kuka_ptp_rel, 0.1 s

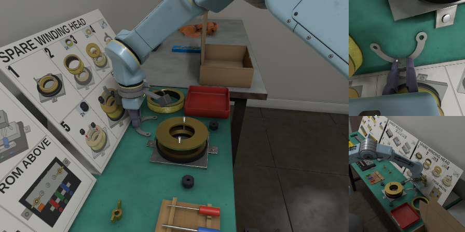R joints 49 59 23 75 -42 61 -36, 560 -377 800, -1 0 -100, 1 100 0, 14. Torso joints 473. Camera 370 122 1171, 13 -82 -56, -99 -16 -1

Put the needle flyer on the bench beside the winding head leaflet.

PTP_REL {A1 0.02, A2 -0.08, A3 0.00, A4 0.15, A5 0.00, A6 -0.18, A7 0.13}
GRIP(24.7)
